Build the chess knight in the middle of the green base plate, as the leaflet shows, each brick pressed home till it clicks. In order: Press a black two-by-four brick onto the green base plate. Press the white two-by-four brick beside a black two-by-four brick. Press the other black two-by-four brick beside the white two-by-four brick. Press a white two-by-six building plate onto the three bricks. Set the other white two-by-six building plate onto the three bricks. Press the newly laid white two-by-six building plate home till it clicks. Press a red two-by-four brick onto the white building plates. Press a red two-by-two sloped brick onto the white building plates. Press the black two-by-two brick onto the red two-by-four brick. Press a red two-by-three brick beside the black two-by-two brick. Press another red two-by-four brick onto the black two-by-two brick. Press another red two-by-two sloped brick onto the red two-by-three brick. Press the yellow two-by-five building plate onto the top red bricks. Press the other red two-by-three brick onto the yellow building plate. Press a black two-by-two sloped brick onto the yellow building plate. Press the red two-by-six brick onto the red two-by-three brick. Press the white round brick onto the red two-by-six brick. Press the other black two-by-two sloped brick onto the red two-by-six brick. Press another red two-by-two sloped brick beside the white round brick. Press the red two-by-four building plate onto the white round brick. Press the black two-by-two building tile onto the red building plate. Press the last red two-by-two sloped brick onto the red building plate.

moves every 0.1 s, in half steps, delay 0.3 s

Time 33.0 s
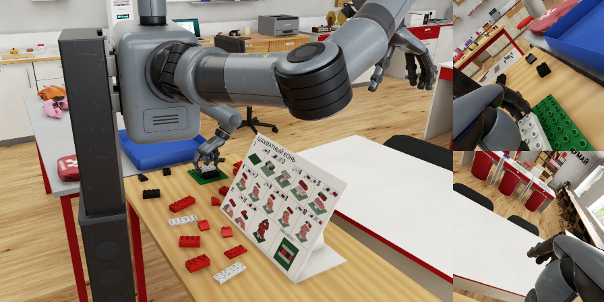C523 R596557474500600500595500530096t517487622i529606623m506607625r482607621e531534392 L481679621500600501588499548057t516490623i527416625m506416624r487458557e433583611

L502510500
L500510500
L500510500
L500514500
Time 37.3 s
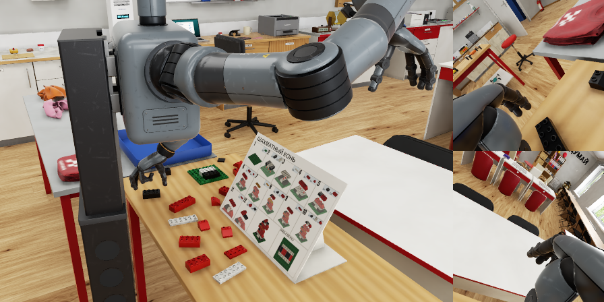C523 R596557474500600500595500530096t517487622i529606623m506607625r482607621e531534392 L431674574500600500598500520088t517506623i528402625m506402624r487460566e403565606

R500500500 L500538512t500494500i500505500m500505500
L501532508t500493500i500505500m500505500
L499520504t500494500i500505500m500505500
L500510500t500494500i500505500m500505500
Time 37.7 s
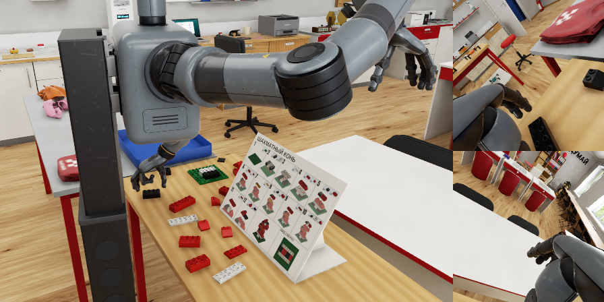C523 R596557474500600500595500530096t517487622i529606623m506607625r482607621e531534392 L431679577500600500598500520076t517499623i528407625m506406624r487460566e404567606

Lt500495500i500505500m500505500
Lt500499500i500505500m500505500
Lt500494500i500503500m500502500
Lt501480498i499508500m500507499r500500498
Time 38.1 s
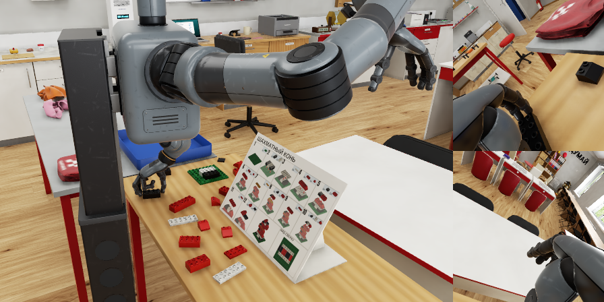C523 R596557474500600500595500530096t517487622i529606623m506607625r482607621e531534392 L432684578500600500598500520062t517491623i527413625m506413624r487460566e404571605

Lt502467495i499513499m500513498r500500497
Lt503466494i499516499m500515497
Lt503466493i499518498m500517497r500500497
Lr500500497
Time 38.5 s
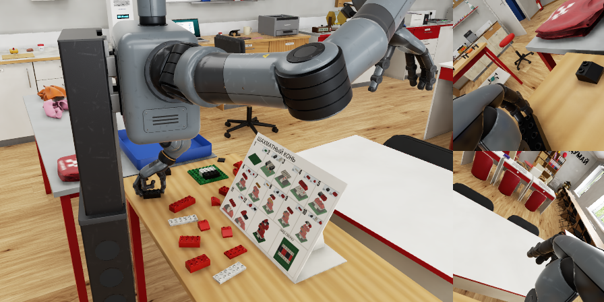C523 R596557474500600500595500530096t517487622i529606623m506607625r482607621e531534392 L432684578500600500598500520058t516489623i527415625m506415624r487460565e404571605

hold
Lr500500497
hold
hold
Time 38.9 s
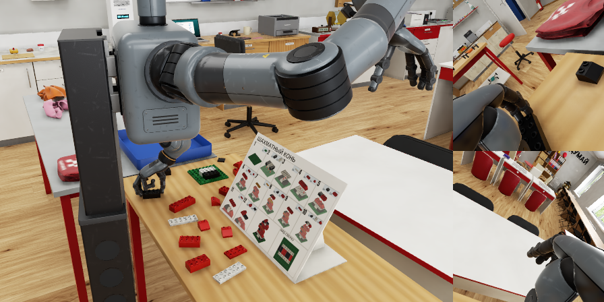C523 R596557474500600500595500530096t517487622i529606623m506607625r482607621e531534392 L432684578500600500598500520057t516489624i527415625m506415624r487460561e404571605

L498498500r500499498
L498488500
L502476502
L510466514500498500500r500499499e500470512
L520462525e506468515
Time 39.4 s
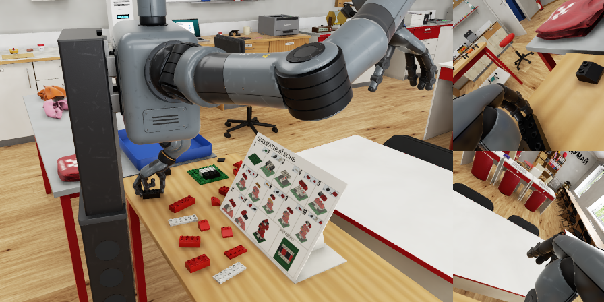C523 R596557474500600500595500530096t517487622i529606623m506607625r482607621e531534392 L431683578500600500598500520057t516489624i527415625m506415624r487459558e404570605

L536458544500494500500
L553458563500492500500
L569460578500490500500
L581464588500488500500
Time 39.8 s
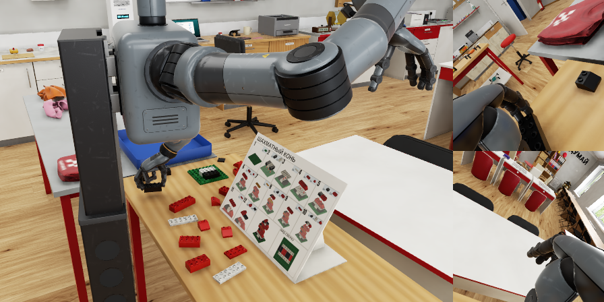C523 R595557474500600500595500530096t517487622i529606623m506607625r482607621e531534392 L434675581500600500598500522057t516489624i527415625m506415624r487458557e406563609

L587472591498484500500
L591478591498484500500t504466492r500499499
L589488591500484500500
L587500591502484500500
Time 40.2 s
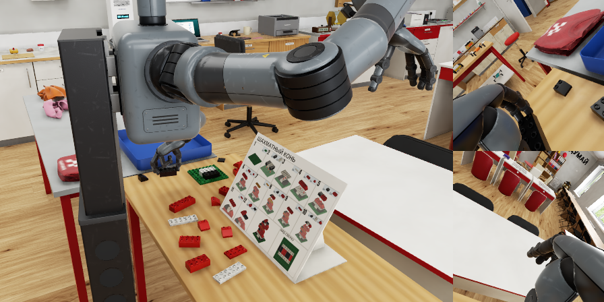C523 R596557474500600500595500530096t517487622i529606623m506607625r482607621e531534392 L450667599500600500595500530057t516489624i527415625m506415624r487458557e414559614

L576512583500484500500
L560522568500486500500
L539530547502490500500
L522534528502494500500
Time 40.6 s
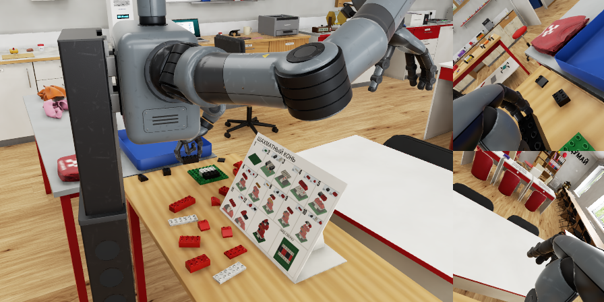C523 R595557474500600500595500530096t517487622i529606623m506607625r482607621e531534392 L469665618500600500591500542057t516489623i527415625m506415624r486457556e424569615

L508530513502496498500
L501520504
L500510500
hold
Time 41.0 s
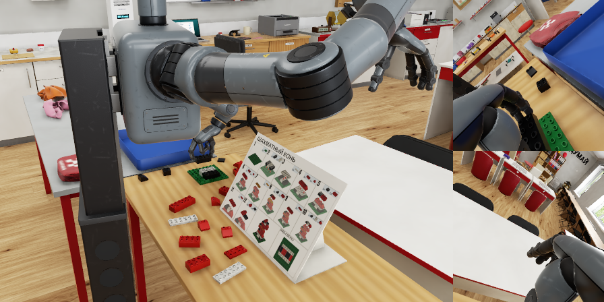C523 R596557474500600500595500530096t517487622i529606623m506607625r482607621e531534392 L477671627499600499588501548057t516489623i527415625m506415624r486457556e430576614

hold
hold
L501510504t505466492
L501520506
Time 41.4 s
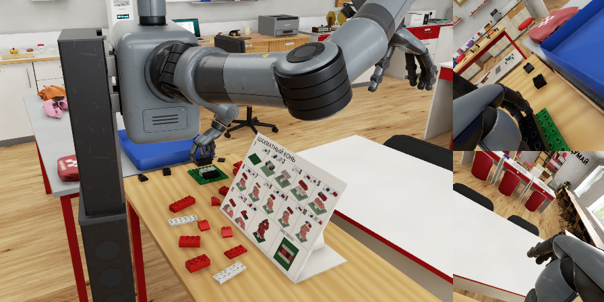C523 R596557474500600500595500530096t517487622i529606623m506607625r482607621e531534392 L477673628500600500587500549057t516489623i527415625m506415624r486457556e431578614

L504522503
L502520498
L500516498
L500514498
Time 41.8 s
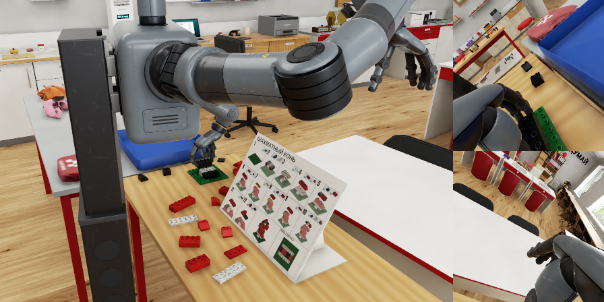C523 R596557474500600500595500530096t517487622i529606623m506607625r482607621e531534392 L477677629500600500587500549057t518488623i527415625m506415624r486457556e433580613

L502512498
L500512498
L500514500
L502518500
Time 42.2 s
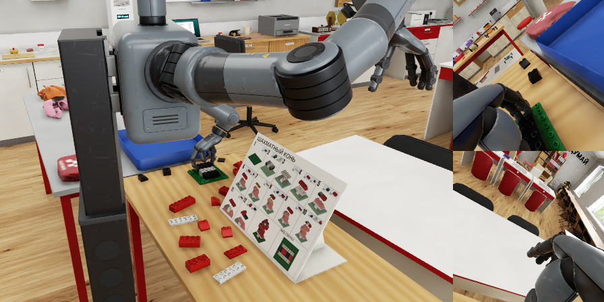C523 R596557474500600500595500530096t517487622i529606623m506607625r482607621e531534392 L478680628500600500587500549057t518488623i527415625m506415624r486457556e434582612

L502522500t503467493
L502526502t502467493
L502528502
L502526502
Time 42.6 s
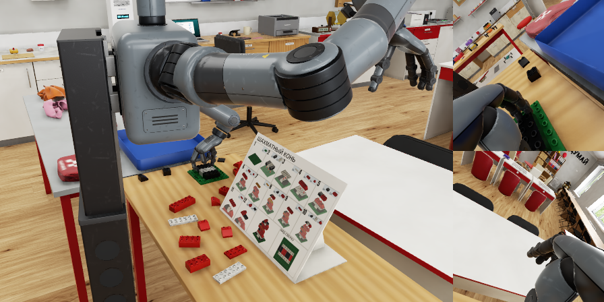C523 R595557473500600500595500530096t517487622i529606623m506607625r482607621e531534392 L478681628500600501587500549057t518488623i527414624m506414624r486457556e435583611

hold
L502526500498500498500
hold
hold
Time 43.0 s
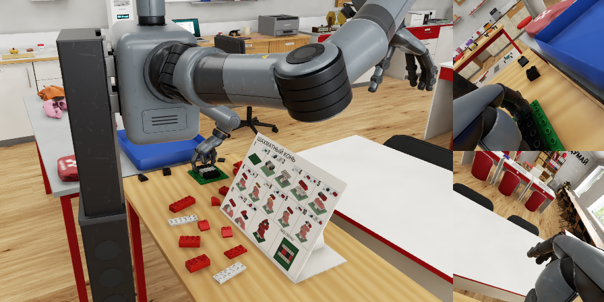C523 R595557473500600500595500530096t517487622i529606623m506607625r482607621e531534392 L478682628500600501587500549057t517488623i527414624m506414624r486457556e436584611

L500512500t501483498i499510500m500509499
L498502500t500501500i500501500m500501500
L498502500i500499500m500499500
L498500500t500501500i500498500m500498500
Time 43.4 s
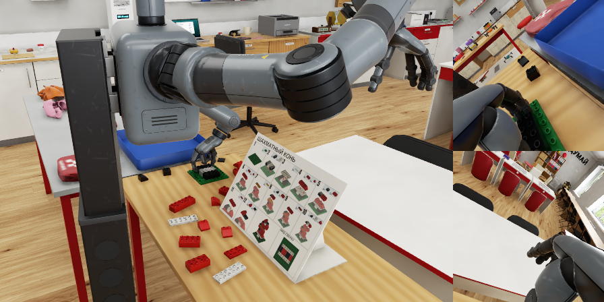C523 R595557473500600500595500530096t517487622i529606623m506607625r482607621e531534392 L478682628500600500587500549058t517488623i527414624m506414624r486457556e435584611

L498488498t500501500i500498500m500498500
L498474498t500502500i500497500m500498500
L500462500t500510500i501493500m500493500r500502504
L500460502t500512500i501491500m500490500r500503506
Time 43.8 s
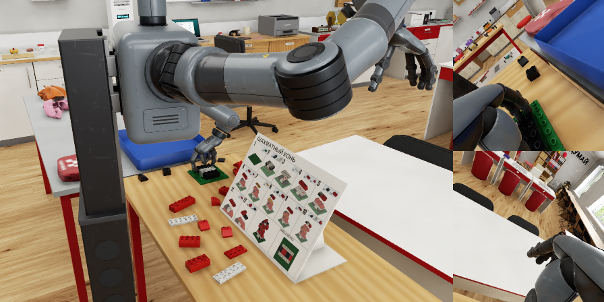C523 R596557474500600500595500530096t517487622i529606623m506607625r482607621e531534392 L478681628501600500587499549063t517491623i527411624m506411624r486457556e434583612

L500474502t500509500i500495500m500494500r500502507
Lt500503500i500500501m500499500r500501506
Li500502500m500502500r500500504
Lr500500503
